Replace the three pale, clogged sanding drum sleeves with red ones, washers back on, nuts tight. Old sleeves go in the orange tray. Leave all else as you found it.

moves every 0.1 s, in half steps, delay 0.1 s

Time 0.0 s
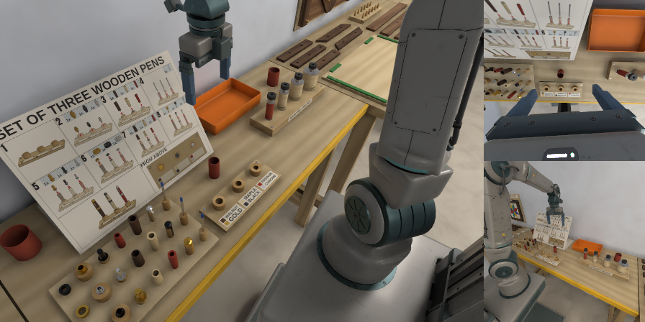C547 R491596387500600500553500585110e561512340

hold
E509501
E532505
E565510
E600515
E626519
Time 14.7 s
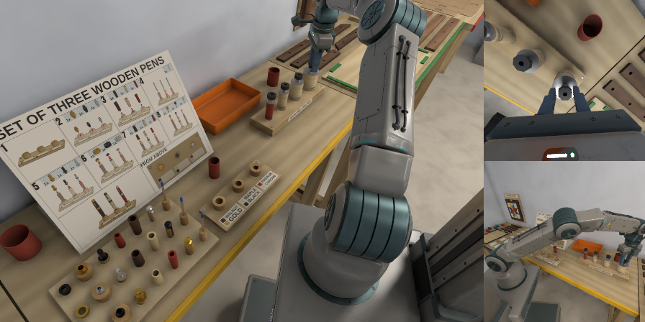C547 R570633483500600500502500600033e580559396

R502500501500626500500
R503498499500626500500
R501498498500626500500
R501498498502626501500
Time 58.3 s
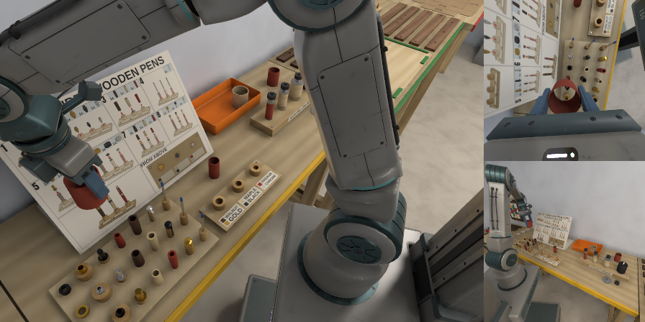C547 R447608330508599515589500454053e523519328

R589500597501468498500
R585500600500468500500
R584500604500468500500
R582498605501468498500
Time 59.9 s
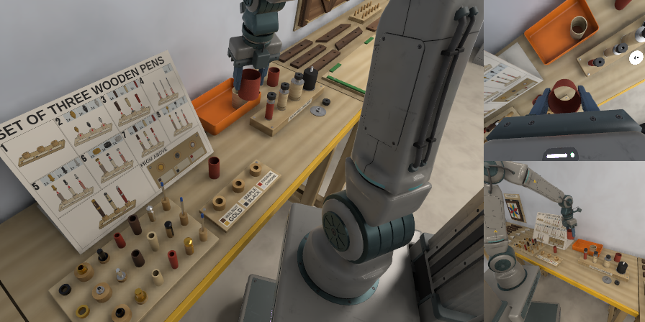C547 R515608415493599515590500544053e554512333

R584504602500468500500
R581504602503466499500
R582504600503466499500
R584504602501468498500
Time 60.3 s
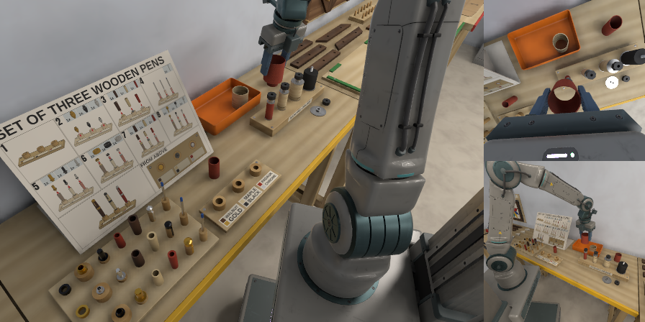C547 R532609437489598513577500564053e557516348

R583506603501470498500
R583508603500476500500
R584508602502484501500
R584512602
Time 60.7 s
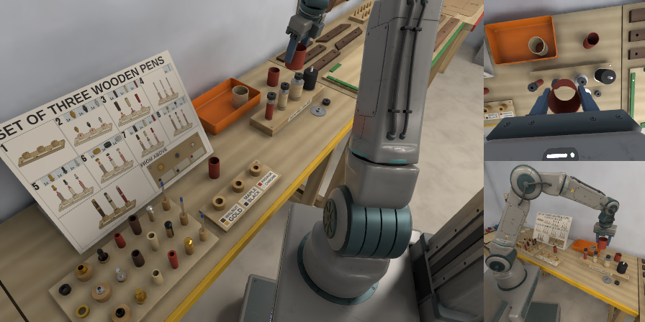C547 R549610458486599510564501577053e563525366

R579514598
R567520587501500498500
R554524570
R535524547
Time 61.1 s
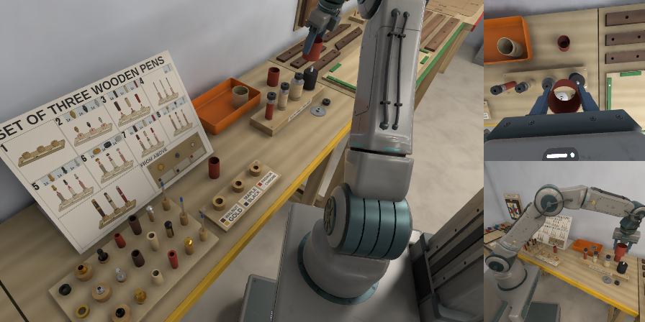C547 R564614478486599510562500578053e569539383

R523524528
R512520514
R507514509
R502506504
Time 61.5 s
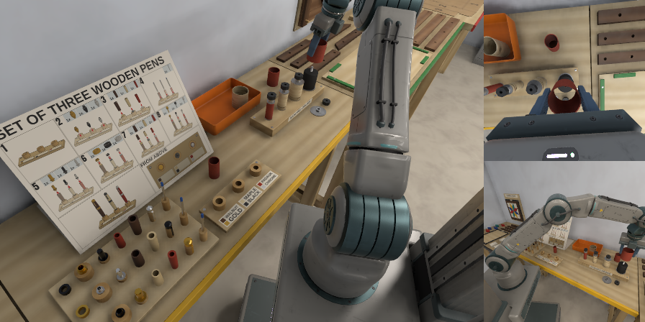C547 R569619483487599511562500578053e571547390

hold
hold
R500524500
R500546500
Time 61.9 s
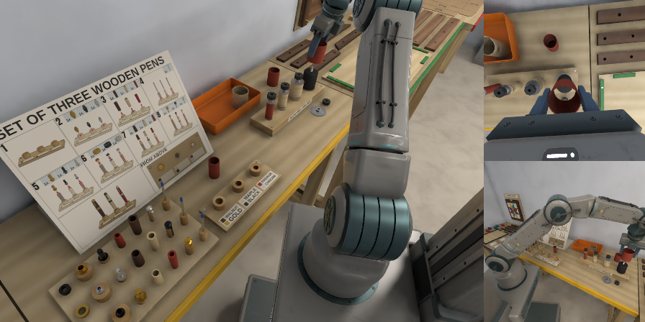C547 R569619484487598511562500578053e572547390

R503550499
R503536499
R501524498
R500518500
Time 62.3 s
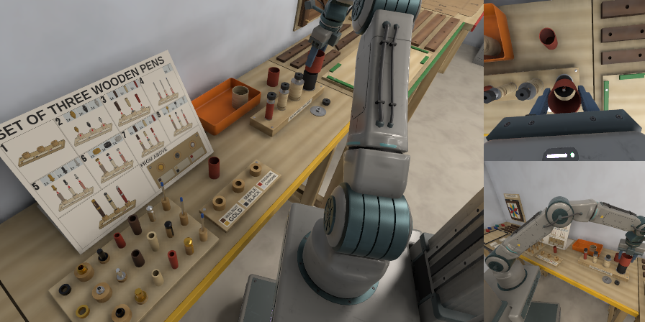C547 R569629483487598511562500578053e572549391

R500512500
R500508500
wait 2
R498504499
R497504498
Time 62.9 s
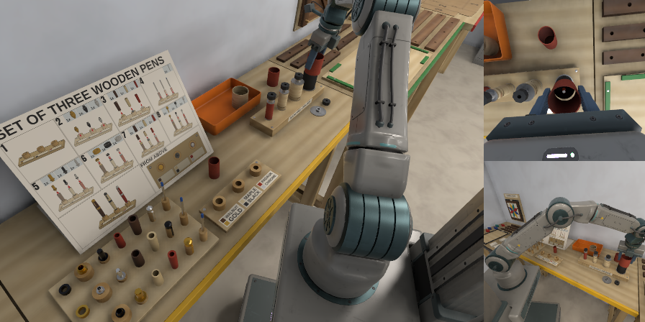C547 R569630484486598511562500578053e572550392

R498504496
hold
R501504498
R503504499
R502504501
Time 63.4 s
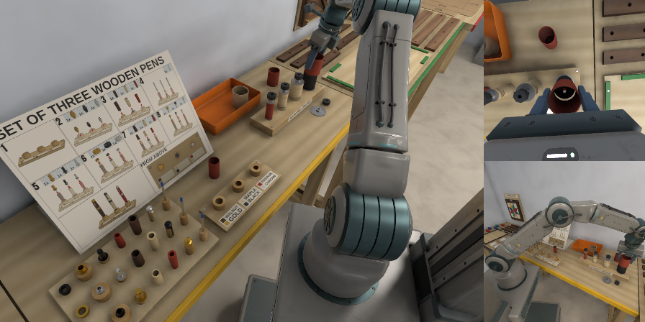C547 R569630483486598511562500578053e572549391

R501504503
R500504504
hold
R499504502
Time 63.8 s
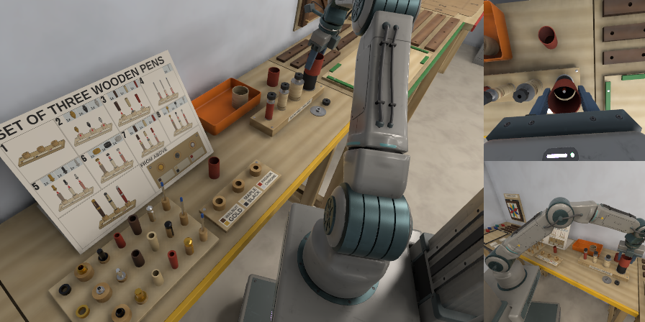C547 R569630484486598511562500578053e572550392

R497504501
R497504498
hold
hold
R498504499
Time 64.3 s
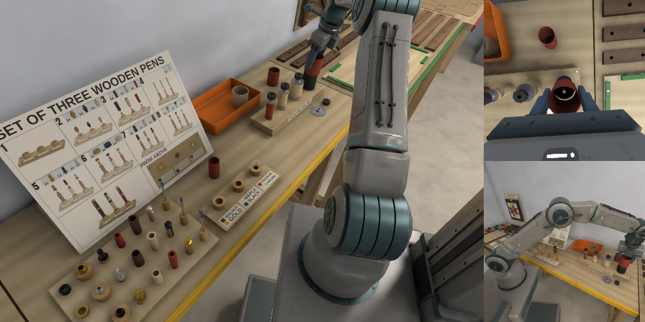C547 R569630484486598511562500578053e572550392

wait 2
R497504498
R496504495e507498497
R499504495
R502502497
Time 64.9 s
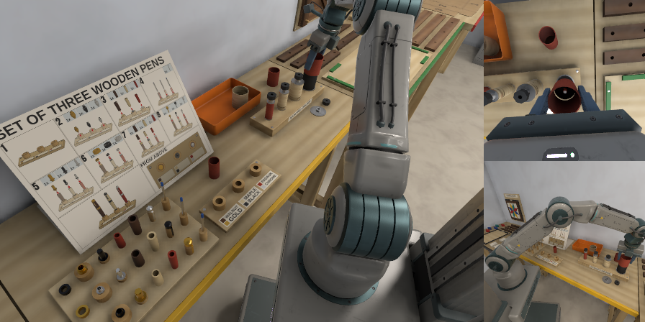C547 R569631483487598512562499578053e573550391

R505502499
R506502501
R507502504
R503502507
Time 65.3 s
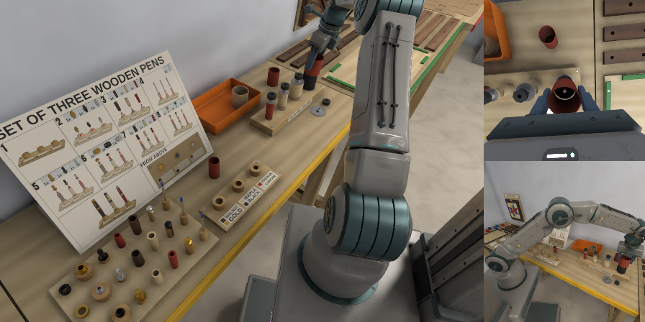C547 R569631483486598511562500578053e573550391

R500500507
R497500505
R495500504
R495502501
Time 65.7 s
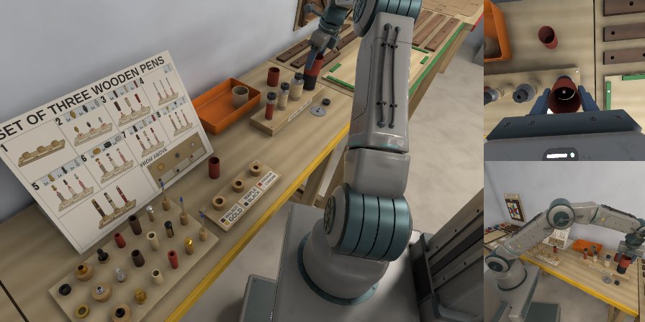C547 R569631484486599510562501578053e573551392

R497502498
R499500495
R502498497
R503498499
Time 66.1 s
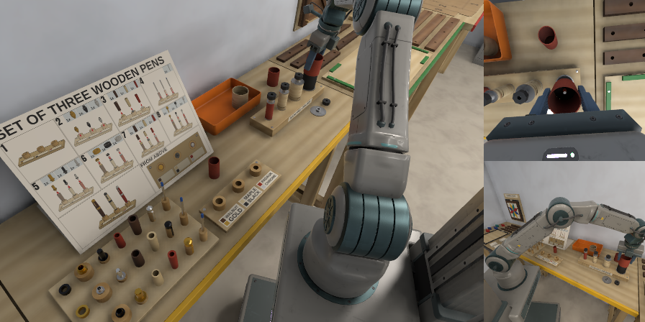C547 R569631483487598511562500578053e573550392

hold
hold
hold
R500526500
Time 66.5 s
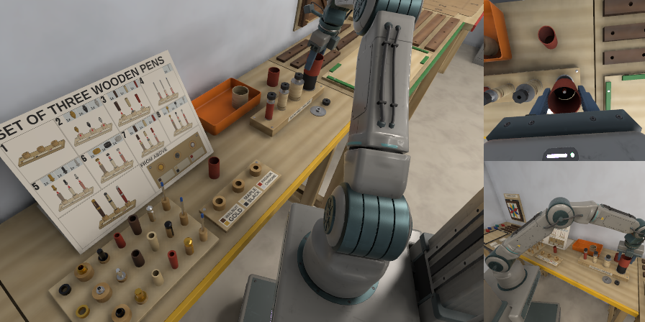C547 R569631483487598511562500578053e573550392

R500550500
R500564500
R502560501
R503546499
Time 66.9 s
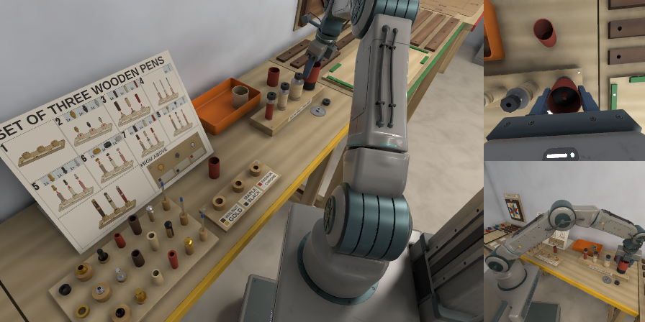C547 R569640483487598511562500578053e573552393

R503528499
R503512499
R502506501500500500513
hold
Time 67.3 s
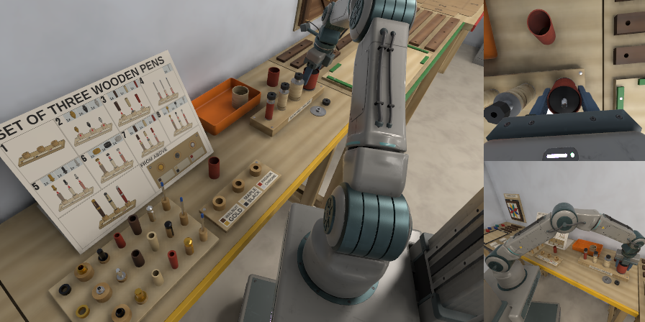C547 R569645483486598511562500578056e574555395

R500500500
hold
hold
hold
R498488499
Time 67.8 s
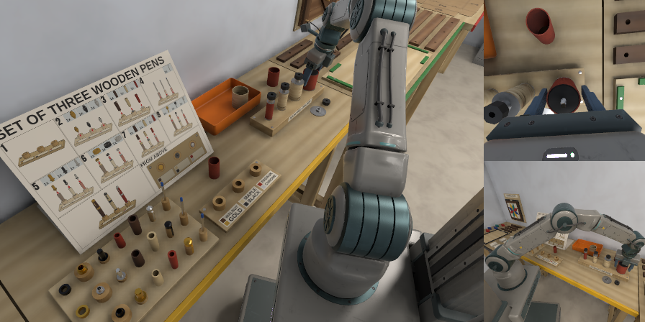C547 R569646483486598511562500578066e574555395

R498476499
R498460499
R500450500
R500438500
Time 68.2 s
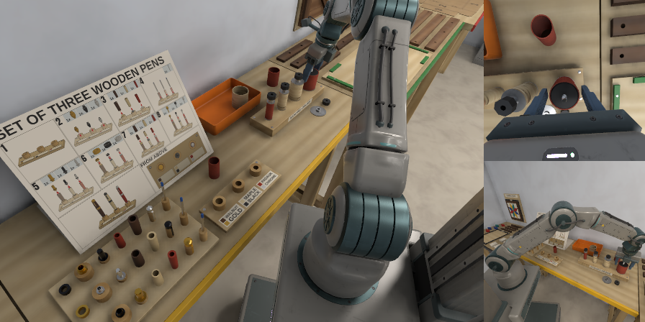C547 R569640483486598511562500578066e574553394

R501436494
R509456461498500496500
R520488428493500491500
R524524409492500490500
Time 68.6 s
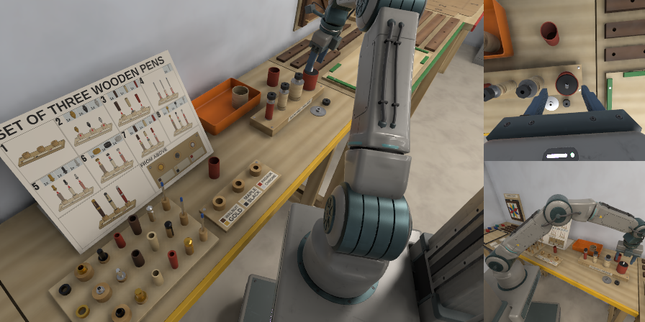C547 R570630479488599510562500578066e573547390

R524554414492500490464
R522580425492500490500
R518588439492500490500
R511582458492500490500
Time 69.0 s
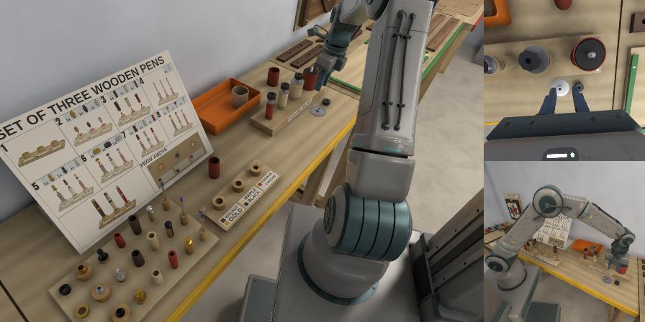C547 R575642462495600505562499578030e573539382

R506568478492500490500
R504540493
hold
hold
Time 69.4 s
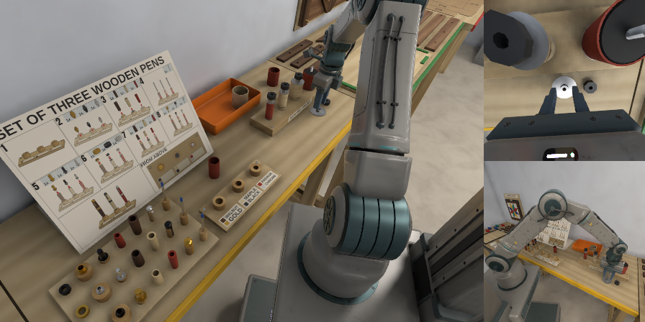C547 R576654458500600500562500578030e571542386

hold
hold
hold
R501514498
R501526498
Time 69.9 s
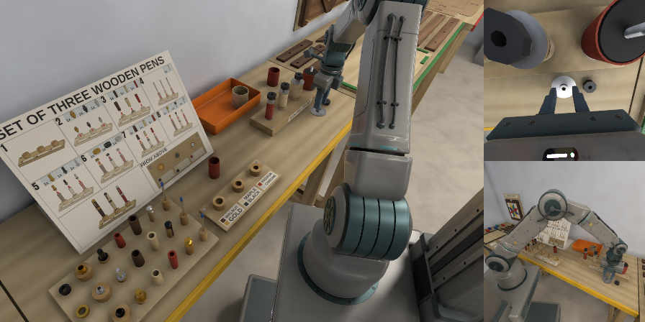C547 R577653458500600500562500578030e571543386

R501528498
R500518500
R498510499
hold
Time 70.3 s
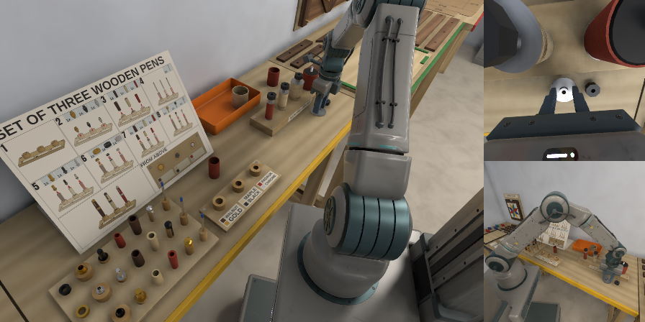C547 R577658457500600500562500578030e571545388

hold
R500498500500500500470
hold
hold
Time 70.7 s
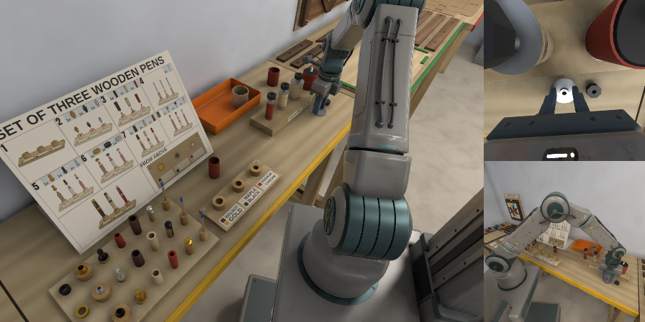C547 R577659457500600500562500578019e571545388

hold
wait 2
R500488500
R499470502
R497432505
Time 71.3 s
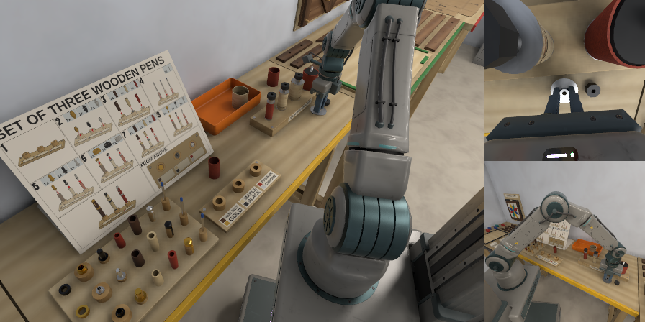C547 R577657457500600500562500578017e571545388

R496400511
R492384525
R488388544
R482406569
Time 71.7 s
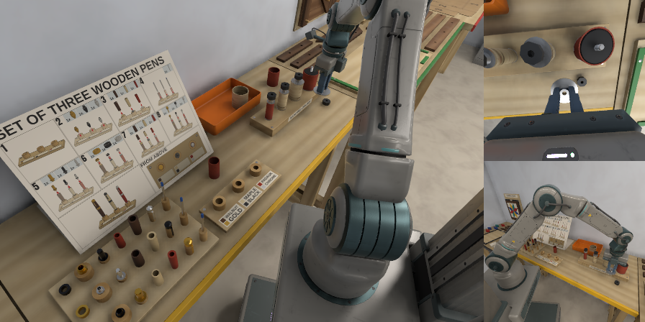C547 R575637461500600501562499578017e570539382

R476428586
R475466592
R476498586
R486522555500500500500
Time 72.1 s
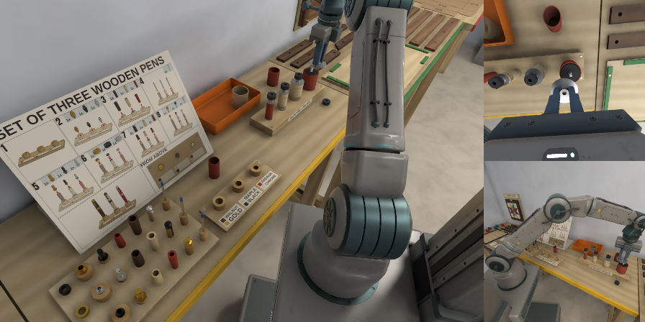C547 R571625478500600500562500578017e568547390

R493530519
R502524501
R503518499
R502514501
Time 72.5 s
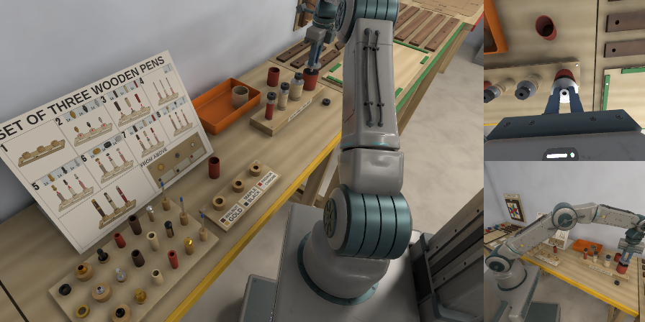C547 R570630483500600500562500578017e567556396

R499510497
R499504497
hold
hold
